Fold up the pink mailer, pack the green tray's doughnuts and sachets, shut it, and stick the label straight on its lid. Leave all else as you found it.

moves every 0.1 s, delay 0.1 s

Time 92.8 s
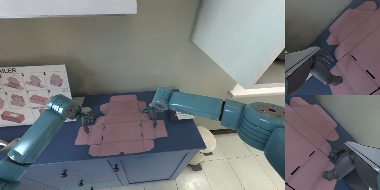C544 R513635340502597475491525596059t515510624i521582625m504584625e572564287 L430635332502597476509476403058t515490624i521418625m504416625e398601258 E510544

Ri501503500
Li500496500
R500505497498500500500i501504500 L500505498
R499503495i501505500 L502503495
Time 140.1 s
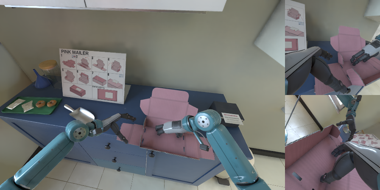C544 R531636320502598522402498518079t515500624i521593625m504594625e581607245 L484627320574565485474507404096t515512623i521394624m504394625e400605245 E510544

Ri501498500 L501504491513508505500e506504488
L500504491515509506500e505504486
L498504490517510507500e506504484
Ri500498501 L498504489519511507500e507504482
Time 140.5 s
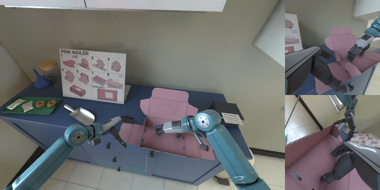C544 R531637320503598522402499518079t515500624i521594625m504594625e581607245 L484629317568573489463522410096t515512623i521394624m504394625e403607239 E510544

Rt510512501 L497505489521511508500e507504481
L496505490522510510500e508504479
L495505490524510511500e508502478
L493505491525510511500e509501477
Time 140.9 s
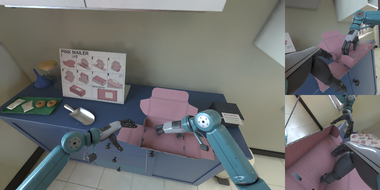C544 R531636320502598522402498518079t515500624i521593626m504594625e581607245 L481631312557582505446542427096t515512623i521394624m504394625e406608230 E510544

Ri501499500 L491504491525510512500e509501476
L490504492526510513500e509500476
L489504493526509514500e509499476
L489503494525508514500e509497476
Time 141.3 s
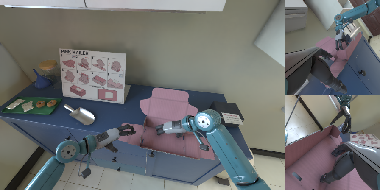C544 R531636320502598522402498518079t515500624i521593625m504594625e581607245 L477632309545584529428554455096t515512623i521394624m504394625e410608220 E510544

L488503494525507514500e509496477
Ri501500500 L487502495524506514500e509496477
L486501495522505515500e509496479
L487500496521505515500e508495481
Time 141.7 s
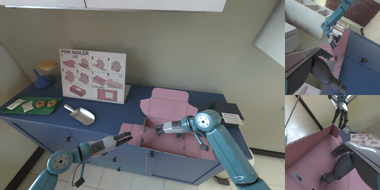C544 R531636320503598522402499518079t515500624i521594625m504594625e581607245 L470632307531576558413547484096t515512623i521394624m504394625e414607210 E510544

Ri501500501 L488500496519505514500e507495483
L489500496517504513500e507495484
L489499497514503511500e506495486
L491499498512503510500e505495488
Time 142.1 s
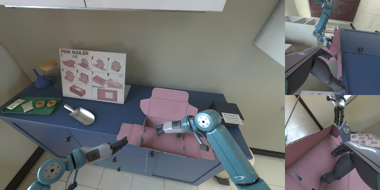C544 R531636320502598522402498518079t515500624i521594626m504594625e581607245 L465631305522565573406534499096t515512623i521394624m504394625e416604203 E510544

L492500498510502509500e504496491
L495500499508501506500e504497493
Ri501501499 L497500500505501504500e503498495
L498500501
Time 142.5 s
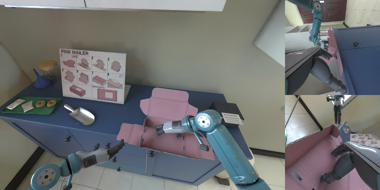C544 R531636320502598522402498518079t515500624i521594626m504594625e581607245 L462631305518556581403523505096t515512623i521394624m504394625e418603200 E510544

hold
Rt509512501
hold
hold
L501513501t500496501i500501500m500501500e493499502
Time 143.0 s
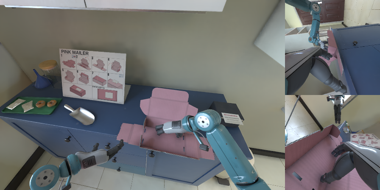C544 R531637320503598522402499518079t515500624i521594625m504594625e581607245 L462631305517556581403522506096t515512623i521394624m504394625e418603200 E510544

L501525501t500487502i500506501m500507500e488498504
L500529501t500483502i500511501m500512500e492500505
Ri500501501 L500528502t500486501i500514501m500512500
L501525503t500489500i500512500m500512500
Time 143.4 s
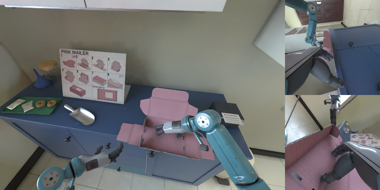C544 R531636320503598522402499518079t515500624i521594625m504594625e581607245 L462641305518556581403522506076t515497625i521406626m504405625e415603202 E510544

L501522505t500489500i500511500m500512500
Ri501501500 L501518508t500488500i500511500m500512500
L502513511t500496500i500512500m500512500
Rt510511501 L503508513t500498500i500505500m500505500
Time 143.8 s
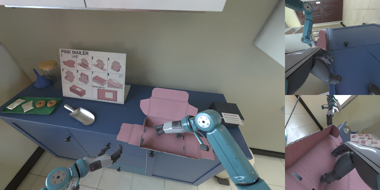C544 R531636320502598522402498518079t515500624i521594626m504594625e581607245 L462649307518556581403522506050t515485625i521420626m504419625e417606206 E510544

L504505516t500498500i500504500m500505500
L503503518
Ri501502499 L503500517500501500500t500501500i500501500m500501500
L500489512500506499500t500491498i500507499m500503499
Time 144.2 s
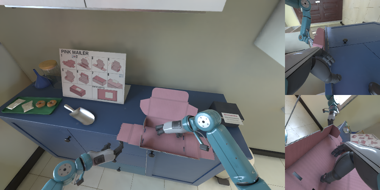C544 R531636320503598522402499518079t515500624i521594625m504594625e581607245 L464649315519556581403522508045t515484625i521424626m504424625e417608212 E510544

L498476508500512497500t500498500i500501500m500501500
L501468507498518494500t500493499i500504499m500503499
L506465507496522492500t500502500i500497500m500499500
L512466508493525491500t500502500
